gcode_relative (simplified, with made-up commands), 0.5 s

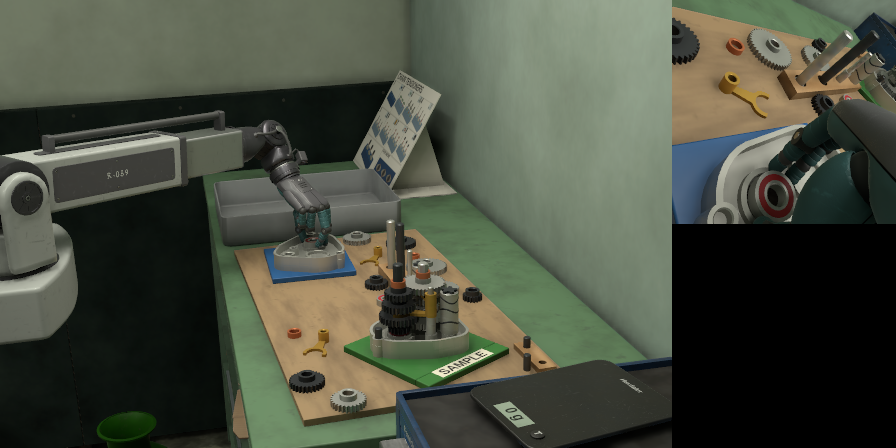R 615 285 58, -1 0 -100, 59 -81 0, 35, tips 15 19 122, 24 68 123, 6 68 122, -8 29 64, -17 31 56. Base. Camera 305 -1556 695, 18 93 -31, 98 -20 -4

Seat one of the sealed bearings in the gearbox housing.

G91 G1 X0.0 Y0.3 Z-0.3 A0.0 B0.0 C0.0 S40.6
M100 (thumb) 0.7 -1.9 0.2
M100 (index) 0.1 3.3 0.1
M100 (middle) -0.1 3.7 0.1
M100 (ring) 1.0 -0.1 0.7
M100 (little) 1.0 -0.1 0.3
